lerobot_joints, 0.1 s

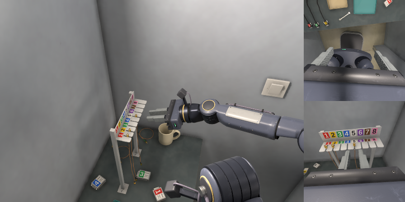R joints 27 24 14 77 45 21 -77, 688 -376 1182, 92 19 -34, 20 -98 0, 22. L joints -49 31 0 51 -14 113 46, 376 -29 1281, 0 0 -100, 0 -100 0, 110. Torso joints 514. Camera 393 193 1859, 33 -65 -68, -89 -45 -1
{"right_j1.pos": 27.0, "right_j2.pos": 23.8, "right_j3.pos": 13.5, "right_j4.pos": 76.6, "right_j5.pos": 45.0, "right_j6.pos": 21.0, "right_j7.pos": -77.0, "right_grip.pos": 20, "left_j1.pos": -49.5, "left_j2.pos": 30.9, "left_j3.pos": -0.1, "left_j4.pos": 50.9, "left_j5.pos": -14.0, "left_j6.pos": 113.1, "left_j7.pos": 45.5, "left_grip.pos": 100, "t1.pos": 514.5}

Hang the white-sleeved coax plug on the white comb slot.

{"right_j1.pos": 33.3, "right_j2.pos": 18.5, "right_j3.pos": 17.7, "right_j4.pos": 83.4, "right_j5.pos": 49.8, "right_j6.pos": 21.6, "right_j7.pos": -82.6, "right_grip.pos": 56, "left_j1.pos": -49.4, "left_j2.pos": 30.9, "left_j3.pos": -0.2, "left_j4.pos": 50.9, "left_j5.pos": -14.0, "left_j6.pos": 113.1, "left_j7.pos": 45.5, "left_grip.pos": 100, "t1.pos": 514.4}
